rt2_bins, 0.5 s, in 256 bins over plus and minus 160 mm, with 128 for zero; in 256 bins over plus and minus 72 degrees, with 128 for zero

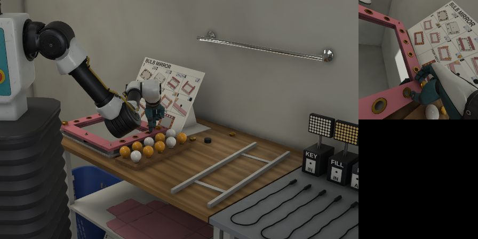R 479 -422 60, 0 0 -100, 100 0 0, 33, tips 17 24 124, 23 72 125, 6 72 125, -10 40 66, -22 39 59. Base. Camera -1443 -607 779, 94 3 -34, 3 -100 -1

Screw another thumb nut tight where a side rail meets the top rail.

0 128 90 127 128 128 128 168 128 128 128 128 128 128 128 125 127 128 128 128 128 128 128 128 128 128
